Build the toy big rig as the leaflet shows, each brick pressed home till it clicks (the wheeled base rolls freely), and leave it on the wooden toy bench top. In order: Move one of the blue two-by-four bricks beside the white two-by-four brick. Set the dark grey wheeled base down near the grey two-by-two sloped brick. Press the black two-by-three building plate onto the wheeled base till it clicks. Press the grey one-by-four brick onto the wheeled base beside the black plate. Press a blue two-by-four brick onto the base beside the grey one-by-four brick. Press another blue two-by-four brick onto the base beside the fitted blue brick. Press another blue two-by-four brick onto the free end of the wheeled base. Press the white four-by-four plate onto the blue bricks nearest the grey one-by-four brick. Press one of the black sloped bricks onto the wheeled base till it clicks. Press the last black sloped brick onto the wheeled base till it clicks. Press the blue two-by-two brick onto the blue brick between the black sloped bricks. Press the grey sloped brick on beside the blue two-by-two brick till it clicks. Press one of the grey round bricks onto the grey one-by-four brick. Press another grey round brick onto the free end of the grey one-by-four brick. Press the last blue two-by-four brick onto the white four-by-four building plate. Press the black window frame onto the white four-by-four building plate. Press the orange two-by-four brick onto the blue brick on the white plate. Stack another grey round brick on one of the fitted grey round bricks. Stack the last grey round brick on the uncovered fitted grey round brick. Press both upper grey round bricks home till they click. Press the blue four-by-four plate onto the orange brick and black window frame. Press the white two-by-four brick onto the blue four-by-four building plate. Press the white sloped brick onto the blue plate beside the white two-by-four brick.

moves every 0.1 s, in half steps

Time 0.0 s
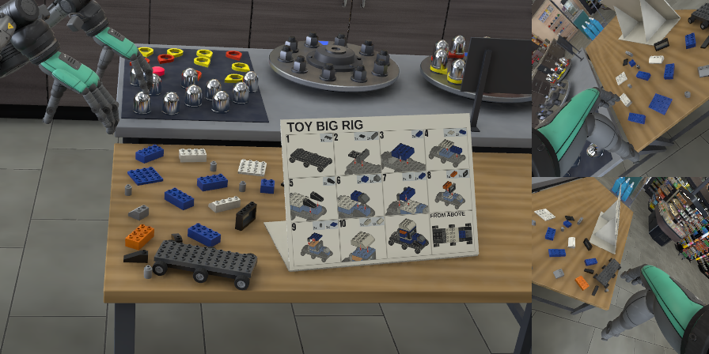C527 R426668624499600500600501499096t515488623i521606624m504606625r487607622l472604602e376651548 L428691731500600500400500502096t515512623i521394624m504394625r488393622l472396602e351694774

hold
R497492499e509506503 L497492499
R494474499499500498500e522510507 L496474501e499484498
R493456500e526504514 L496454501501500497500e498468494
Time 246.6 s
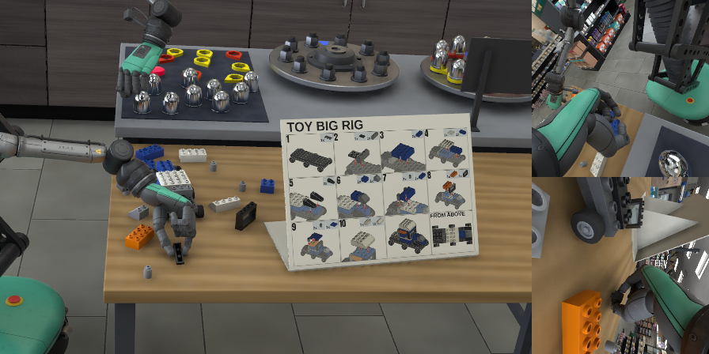C527 R472737630519570432596500527004t515533624i516560626m507544570r490540562l479539556e362679633 L433709757500600500552500586005t518468606i518439608m507457574r490459566l478461560e395633833

R500498500m500500497r500501498l500501498
R498486501503502501500
R499472503508504502500
R501470502518506505500
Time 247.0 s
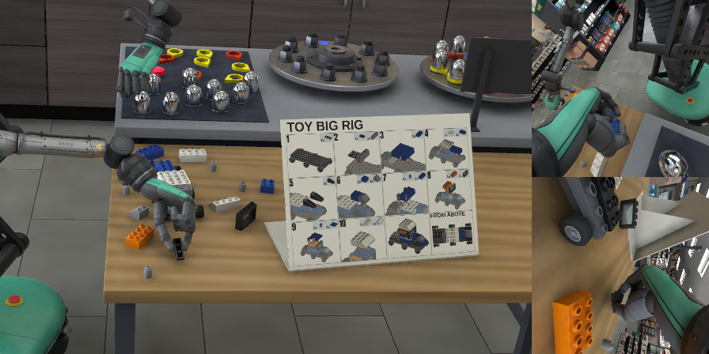C527 R472733630517573434597500525004t515533625i516560626m507544568r490541560l479540555e362678632 L433709757500600500552500586005t518468606i518439608m507457574r490459566l478461560e395633833

R501476502526510507500
R501478502532512508500e509482489
R502478503535514505500
R502480503535514505500
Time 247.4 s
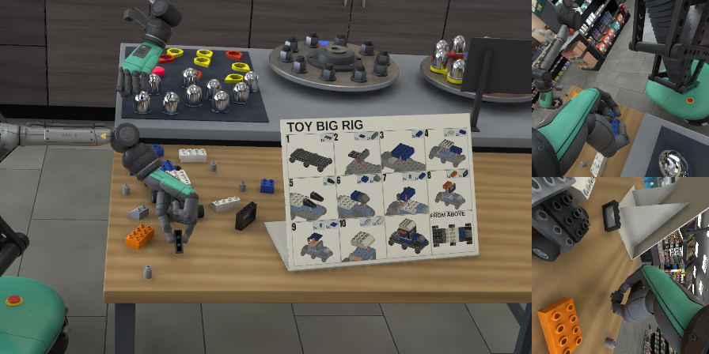C527 R472730631508587452599500516004t515533625i516560626m507544568r490541560l479540555e363675630 L433709757500600500552500586005t518468606i518439608m507457574r490459566l478461560e395633833

R502484506535514505500
R502486506536514503500
R500488507536514503500
R499490506536512503500
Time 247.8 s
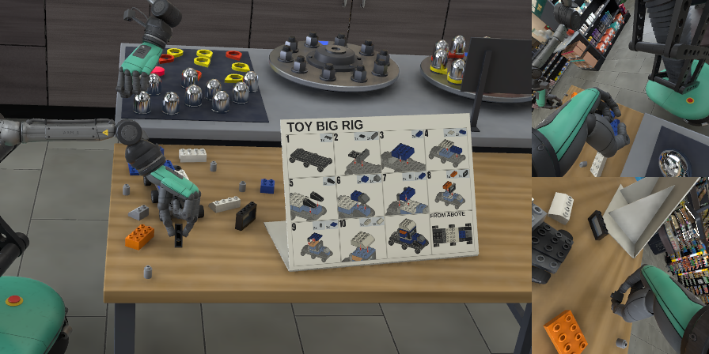C527 R472727634502597475600500506004t515533625i516560626m507544568r490541560l479540555e364674630 L433709757500600500552500586005t518468606i518439608m507457574r490459566l478461560e395633833

R499490506534512501500
R499492506534514501500
R497494507534514501500
R497496507535514498500
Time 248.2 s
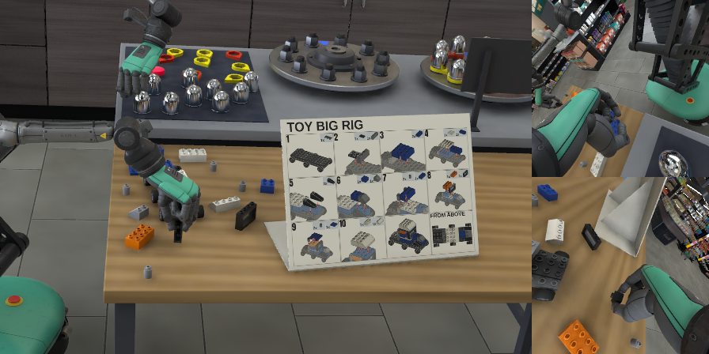C527 R472726636500600499600500497004t515533625i516560626m507544568r490541560l479540555e364674630 L433709757500600500552500586005t518468606i518439608m507457574r490459566l478461560e395633833

R499498506534514497500
R499500506535514496500
R498502508535514496500t502506498r499501499
R497502507535514496500
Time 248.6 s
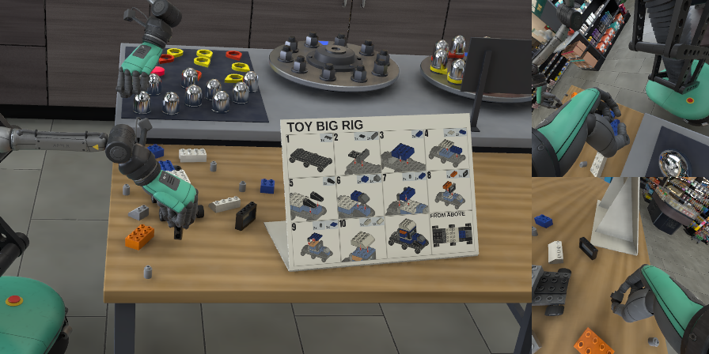C527 R472726638504597525599500486004t515533624i516560626m507544568r490541560l479540555e362676630 L433709757500600500552500586005t518468606i518439608m507457574r490459566l478461560e395633833

R496504508534512494500
R496506508534512494500
R496508508533514492500
R497508507533514492500
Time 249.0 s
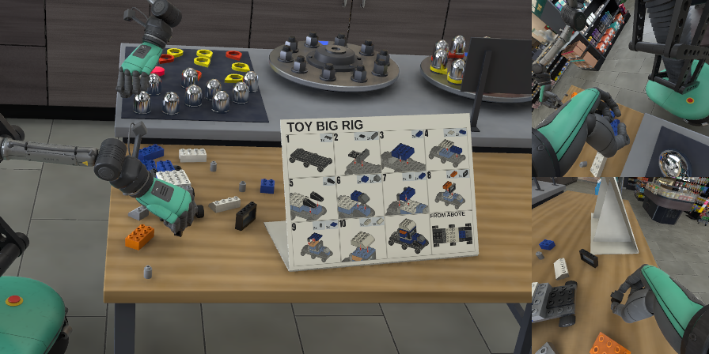C527 R471727641511588547597500476004t516533624i516560626m507544568r490542560l479540555e359679631 L433709757500600500552500586005t518468606i518439608m507457574r490459566l478461560e395633833

R494510506535514491500
R496510505534514489500
R497510502533514488500
R497512502531512489500
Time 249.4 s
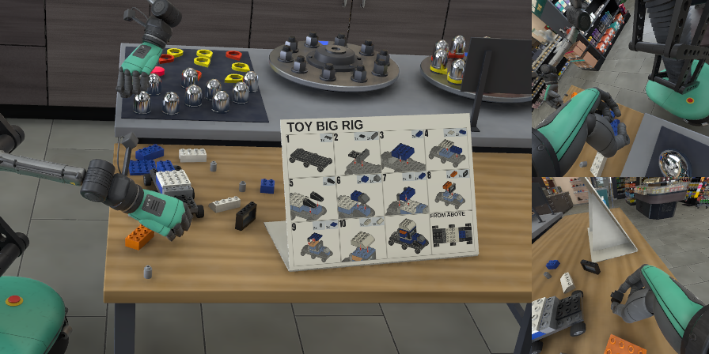C527 R471729642523573565594500467004t516533624i516560626m507544568r490542560l479540555e355683633 L433709757500600500552500586005t518468606i518439608m507457574r490459566l478461560e395633833

R495514503529510490500
R498514504521508491500
R498516504513506494500
R498514501
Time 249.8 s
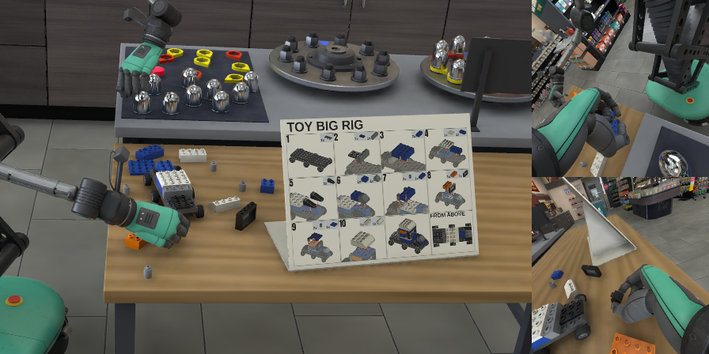C527 R470731643530562573592500462004t516533624i516560626m507544568r490542560l479540555e354686637 L433709757500600500552500586005t518468606i518439608m507457574r490459566l478461560e395633833

R498510501
R499506498
R498504497
R498504494
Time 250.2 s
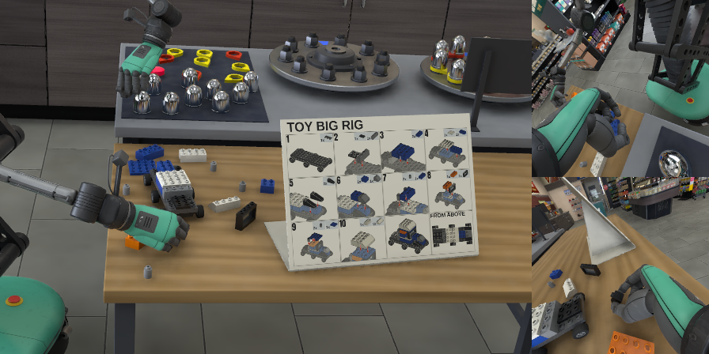C527 R470733643530562573592500462004t516533624i516560626m507544568r490542560l479540555e354687638 L433709757500600500552500586005t518468606i518439608m507457574r490459566l478461560e395633833

R497504492t500506499
R496506491
R496508491
R496508491
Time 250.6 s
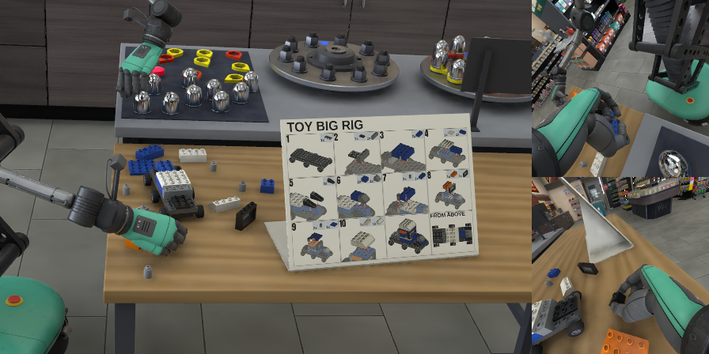C527 R469734641530562573592500462004t516533625i516559626m507544568r490542560l479540555e354686638 L433709757500600500552500586005t518468606i518439608m507457574r490459566l478461560e395633833

R497504492
hold
R499500498
hold
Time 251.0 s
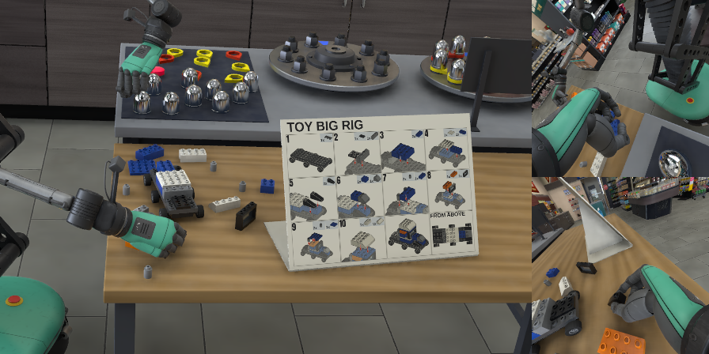C527 R469735640530562573592500462004t516533625i516559626m507544568r490542560l479540555e354686637 L433709757500600500552500586005t518468606i518439608m507457574r490459566l478461560e395633833

hold
R501500502497496502500
R501500502491492504500
R503498501483486507500
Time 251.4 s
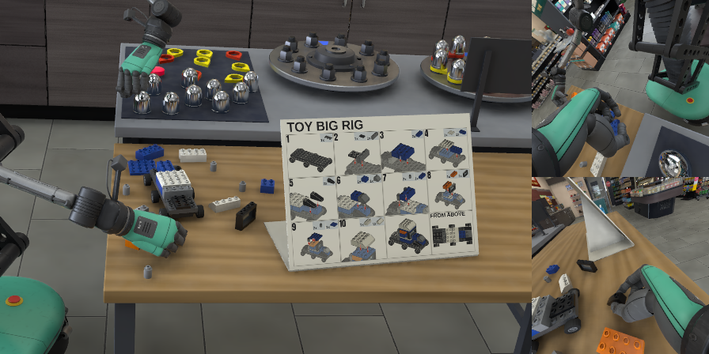C527 R469735640526566571594500465004t516533625i516559626m507544568r490542560l479540555e355685637 L433709757500600500552500586005t518468606i518439608m507457574r490459566l478461560e395633833

R503498501477480508500
R506498501472478509500
R504500502471476507500
R503498501470476506500
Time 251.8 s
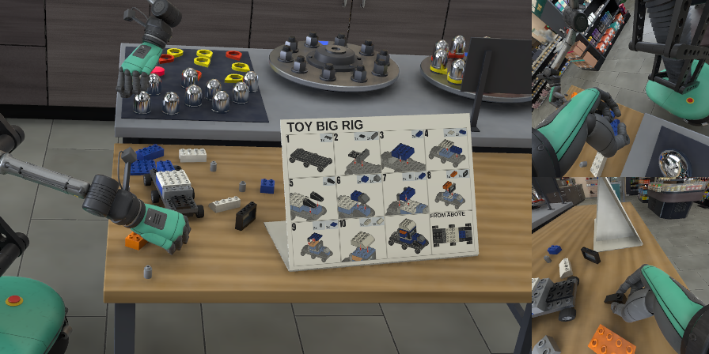C527 R470735640511579560598500481004t516533625i516559626m507544568r490542560l479540555e360681635 L433709757500600500552500586005t518468606i518439608m507457574r490459566l478461560e395633833

R503498501470476506500
R504500502469478504500
R502500503471476503500
R502500503469476501500
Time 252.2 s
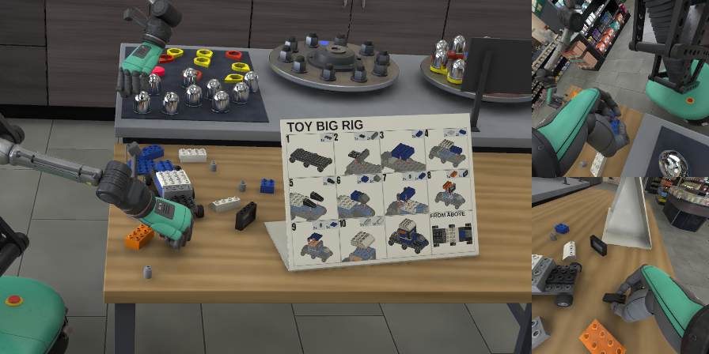C527 R470736640501591542600500499004t516533625i516559626m507544568r490542560l479540555e364677634 L433709757500600500552500586005t518468606i518439608m507457574r490459566l478461560e395633833

R502500503469476501500
R501500504470476498500
R501500504472476497500e504490492
R501502504471476496500
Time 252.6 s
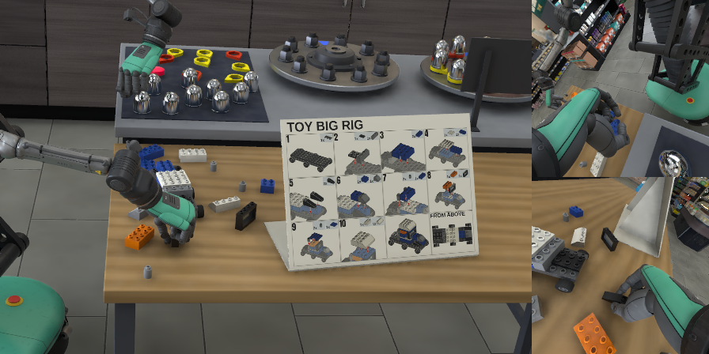C527 R470737640496598521599500516004t516533625i516559626m507544568r490542560l479540555e366675634 L433709757500600500552500586005t518468606i518439608m507457574r490459566l478461560e395633833

R501502504469476494500
R499502506471476493500
R498502504471478493500
R498502504473478492500
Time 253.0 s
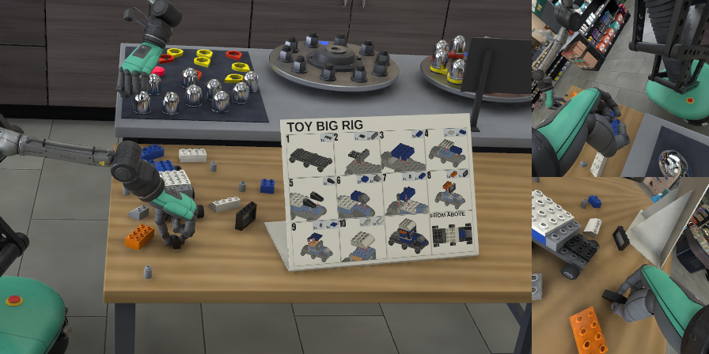C527 R470737640500600500595500532004t516533625i516559626m507544568r490542560l479540555e366675632 L433709757500600500552500586005t518468606i518439608m507457574r490459566l478461560e395633833

R498502504472476490500
R496502505473476489500
R498502504476478489500
R497502502482484491500
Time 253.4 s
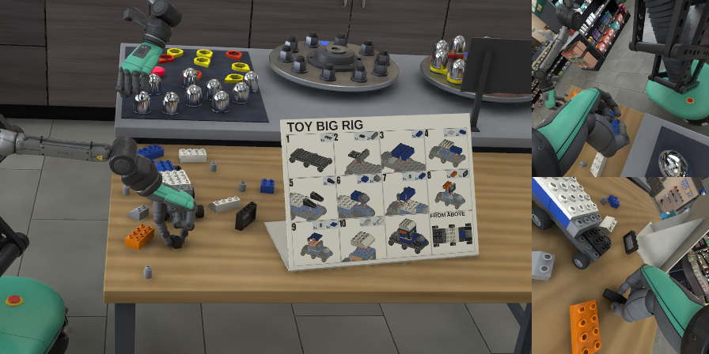C527 R470737640509598482588500548004t516533625i516559626m507544568r490542560l479540555e363676631 L433709757500600500552500586005t518468606i518439608m507457574r490459566l478461560e395633833

R498502501488490493500t499505499i500496499
R498502501495494496500t500501500i500498500
Rt500499500i500501500
R499502498t500498500i500501500
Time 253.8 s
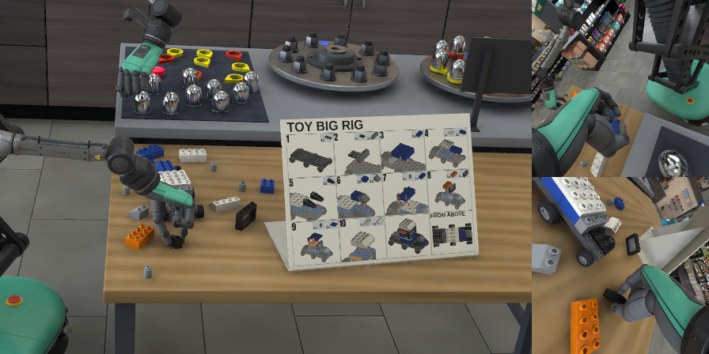C527 R470737640513597479586500551005t515532625i516560626m507544568r490542560l479540555e362676630 L433709757500600500552500586005t518468606i518439608m507457574r490459566l478461560e395633833

Rt501498500i500502500
Rt501497500i500503500
Rt501494500i500507500m500500501r500500501l500500501
Rt500491500i499509500m500500502r500499503l500500502
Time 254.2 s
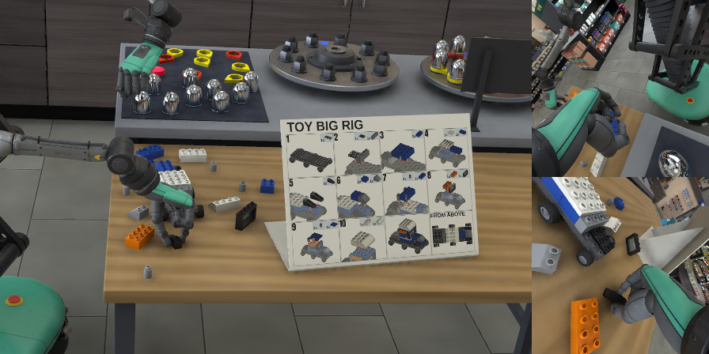C527 R470737640513597479586500551010t516529624i516564626m507544568r490542560l478540555e362676630 L433709757500600500552500586005t518468606i518439608m507457574r490459566l478461560e395633833

Rt500491500i499509499r500498503l500500503
Rt500493500i499507499m500500502r500498503l500500502
Rt500495500i500503500m499500502r500499503l500500502
Ri500499500m499500502
Ri500497500m500499503
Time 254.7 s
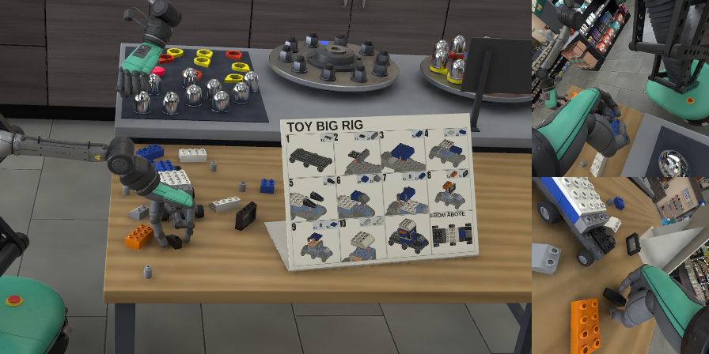C527 R470737640512597479586500551020t515522624i515571625m506543571r490540565l478540558e362676630 L433709757500600500552500586005t518468606i518439608m507457574r490459566l478461560e395633833

Rt500500501i500499500m500500503r500501501l501499501
Rt500501500i500499500
Rt501505500i501497500m500501499r500501499l501500499
Rt501506499i501496499m500500497r500500497l500500497
R502494499t501512498i501489498r500500497
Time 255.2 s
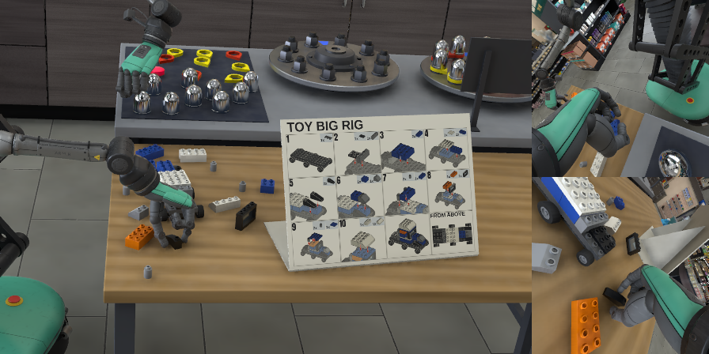C527 R469737640512597479586500551015t515526624i516567625m506543571r490540564l479540557e362676630 L432709757500600500552500586005t518468606i518439608m507457574r490459566l478461560e395633833

R502478499t502521494i502481494m500500497r500500497l500500498
R501464497500506500500t502521493i502480493m500500497r500500497l501501498
R501468497503516501500t499492502i498508502m500500502r500500502l501499503
R501478497507526500500t499489503i498511503m500500505r500500502l501499503
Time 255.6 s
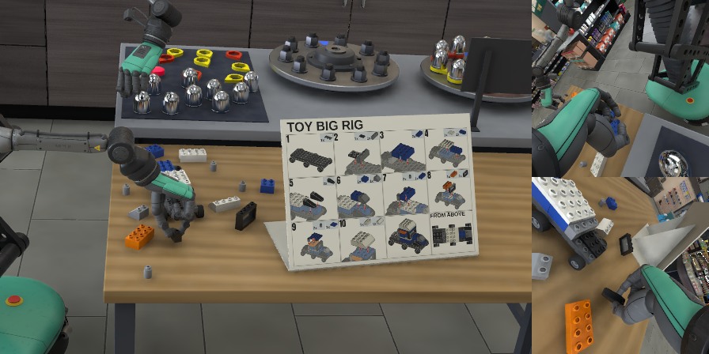C527 R470731640510597480590500544006t515532623i515562624m506543570r490540563l479539557e361675629 L433709757500600500552500586005t518468606i518439608m507457574r490459566l478461560e395633833

R501488497509532499500t499487503i499512503
R501492497509534499500t500494501i500505501r500500502l500500502
R501494497509536499500t500499500i500499500r500500502
R502492499509536499500t500502499r500500502
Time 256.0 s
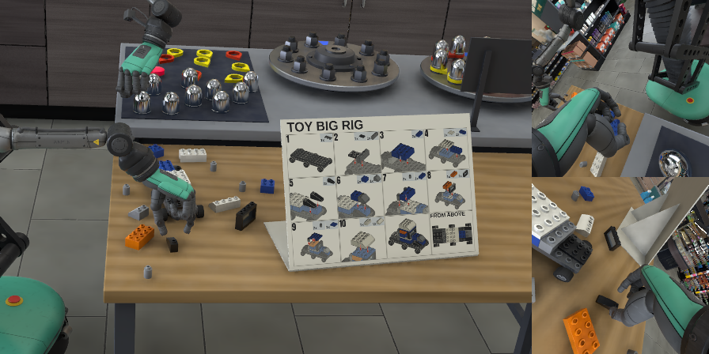C527 R470730639507598484598497520018t515524625i515570626m506543574r490540565l479539560e360677630 L433709757500600500552500586005t518468606i518439608m507457574r490459566l478461560e395633833

R502494499508536502500
R499496496508536502500
R499494496507536500500
R501494497509534499500
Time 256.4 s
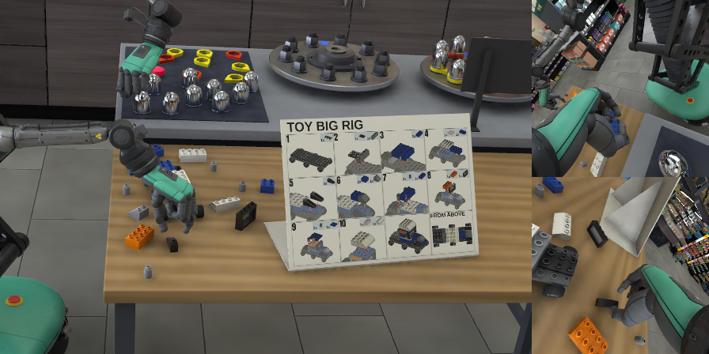C527 R470729639503599489600497494016t515525624i515569626m506543574r490540566l479539560e361679632 L433709757500600500552500586005t518468606i518439608m507457574r490459566l478461560e395633833

R501492494509534499500
R499494496508536502500
R499494496508536502500
R499494496507534500500
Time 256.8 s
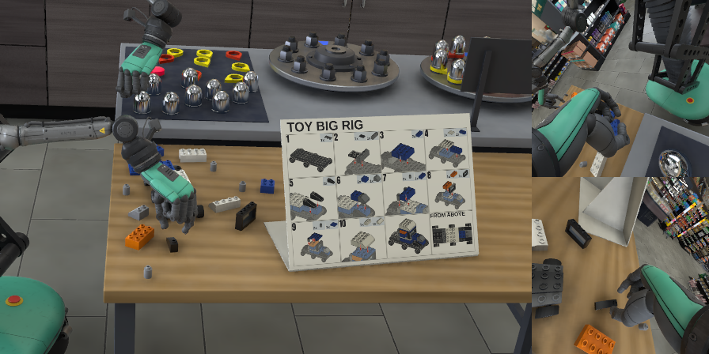C527 R470727638500600495595498469016t515525624i515569626m506543574r490540566l479539560e362680636 L433709757500600500552500586005t518468606i518439608m507457574r490459566l478461560e395633833

R501496497507532500500
R499496498507528500500
R500496500504520499500
R500496500503512501500
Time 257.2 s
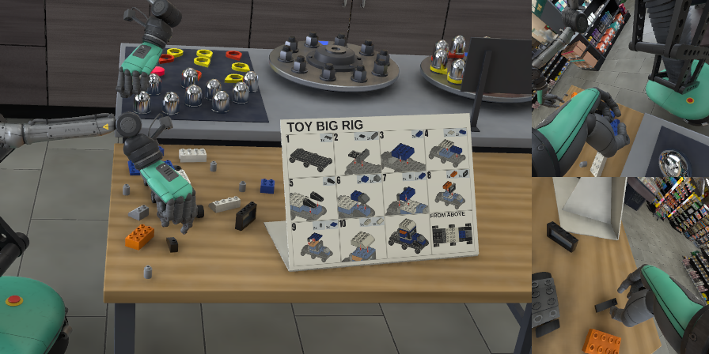C527 R470727638500600499588500452016t515525624i515569626m506543574r490540566l479539560e363681638 L433709757500600500552500586005t518468606i518439608m507457574r490459566l478461560e395633833

R500498500
R500500500500502500500
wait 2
Ri500501500
Rt500493501i500509501
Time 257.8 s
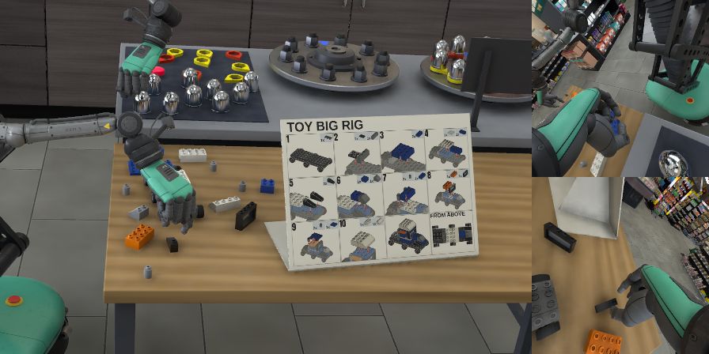C527 R470727637500600500587500451017t515525624i515569626m506543574r490540566l479539560e364681639 L433709757500600500552500586005t518468606i518439608m507457574r490459566l478461560e395633833

Rt500480502i500522501
Rt500469500i500530499
Rt500470498i500527497
Ri501517497
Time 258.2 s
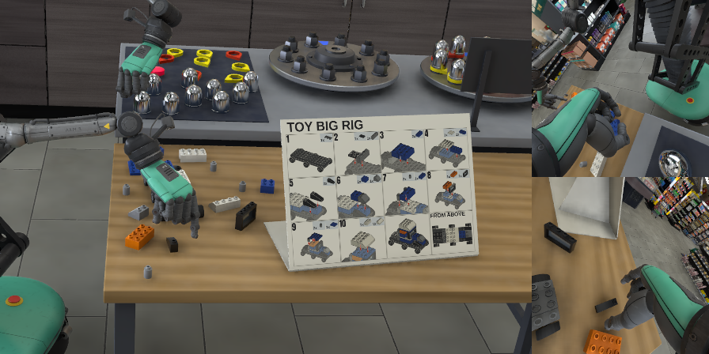C527 R470727638500600500587500451059t515497625i515598626m506543574r490540566l479539560e364681639 L433709757500600500552500586005t518468606i518439608m507457574r490459566l478461560e395633833

Rt500491498
hold
hold
R499500498500502500500t500505501i499495501
R499500498500504500500t500510501i499490501
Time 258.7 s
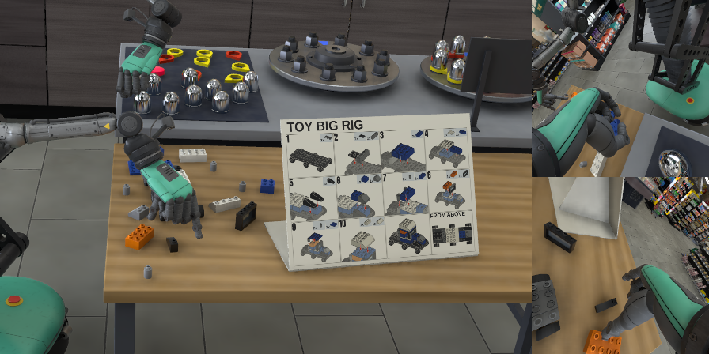C527 R470727637500600500587500450069t515489623i515603625m506543574r490540566l479539560e364681639 L433709757500600500552500586005t518468606i518439608m507457574r490459566l478461560e395633833

R499502498500504500500t500512501i499488501
R499502498500504500500t500511499i500492499
R499504498500506500500t500510494i500491492
R499504498500506500500t500512487i500490486
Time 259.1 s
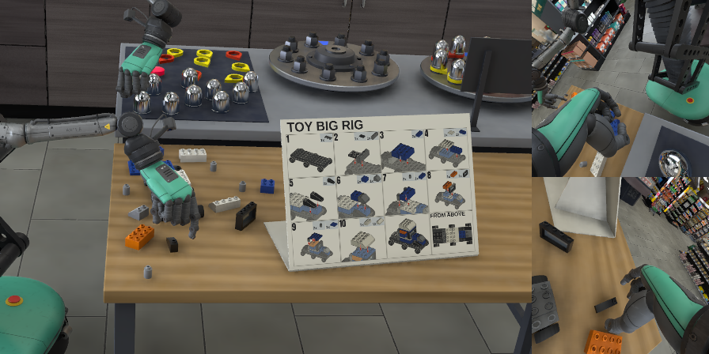C527 R469727637500600500585500447047t515504623i515589624m506543574r490540566l479539560e364682639 L433709757500600500552500586005t518468606i518439608m507457574r490459566l478461560e395633833

R499504498500506500500t501512484i501489483
R498502497t501509487i501490488
R498502497500504500500t502511493i502490495
R498502497500506500500t501510497i501490499
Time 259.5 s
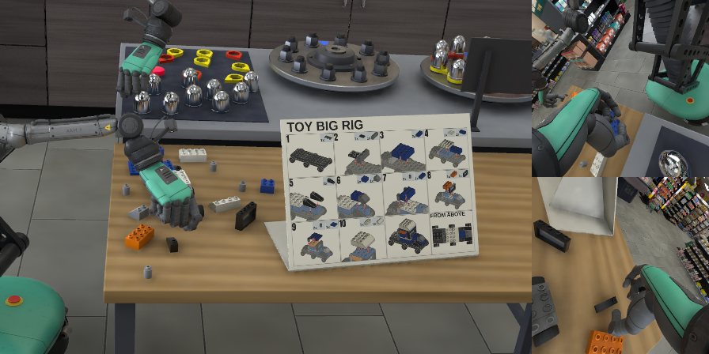C527 R469728637500600500583500445027t516517607i516575608m506543574r490540566l479539560e364682640 L433709757500600500552500586005t518468606i518439608m507457574r490459566l478461560e395633833

R499504498500506500500t501512499i501488500
R499504498500506500500i501493500
R499502498500506500500i501495500
R499502498t500503500i500497500
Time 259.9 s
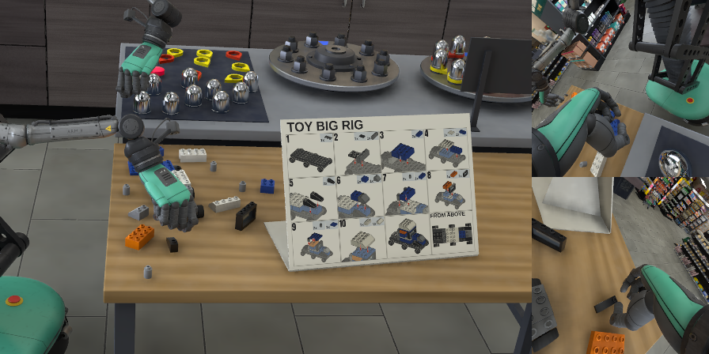C527 R469729636500600500581500441010t517529606i518564608m506543574r490540566l479539560e364682641 L433709757500600500552500586005t518468606i518439608m507457574r490459566l478461560e395633833

R499502498500504500500t500499500i500498499
R499504498500506500500t500503498i501491496m500500498r500500498l500501498
R499502498500506500500t500501500i500499500m499500500r500500501l500501500
R501502497500506500500t501503499i501497499m499500500r500500499
